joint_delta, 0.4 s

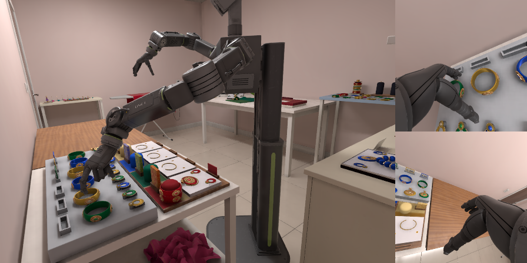R joints 127 47 -113 112 81 -69 67, 531 -165 375, 0 0 -100, 100 0 0, 81, tips 13 -10 103, 18 89 104, 3 90 105, -11 90 102, -24 88 86. L joints 56 65 -79 83 38 -64 97, 540 483 63, 5 -4 -100, -50 -87 1, 81, tips 13 11 103, 20 -89 104, 5 -90 105, -8 -34 55, -18 -32 50. Torso joints 812. Base. Camera 212 1087 378, 3 -96 -27, -100 -2 -5

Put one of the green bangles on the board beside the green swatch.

R500500500499500500500500 L478506507388527547437500t500500500i500500500m500500500r500500499l500500500 B500500500
